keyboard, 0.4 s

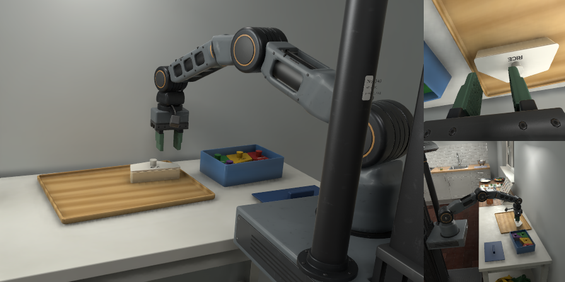R -98 384 1272, 0 100 0, -92 0 -40, 40. Base. Camera 493, 2 28 96, 100 -7 0

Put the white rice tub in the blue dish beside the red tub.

> a26 f1 s14 q7
